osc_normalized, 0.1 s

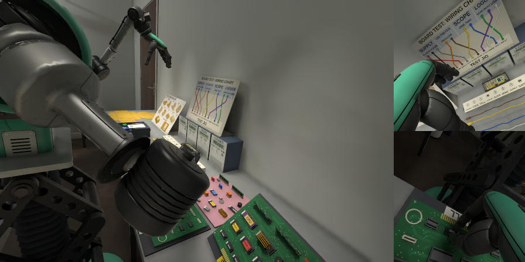R 261 -177 29, 0 0 -100, -98 19 0, 0, tips 15 36 124, 16 55 126, 6 44 73, -10 40 65, -21 39 59. L 450 264 498, -1 0 -100, -100 0 1, 96, tips 15 12 123, 21 -106 124, 4 -106 125, -13 -107 122, -28 -104 102. Base. Camera 79 -610 478, 56 77 -31, 82 -57 9

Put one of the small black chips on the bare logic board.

[0.000, 0.000, 0.000, 0.000, 0.000, 0.000, 1.00, 0.006, 0.031, -0.012, 0.013, -0.031, -0.012, 0.000, 0.000, -0.012, 0.000, 0.006, -0.012, 0.001, 0.000, -0.009, 0.000, 0.000, 0.000, 0.000, 0.000, 0.000, -1.00, 0.000, 0.000, 0.000, 0.000, 0.000, 0.000, 0.000, 0.000, 0.000, 0.000, 0.000, 0.000, 0.000, 0.000, 0.000, 0.000, 0.000, 0.000]
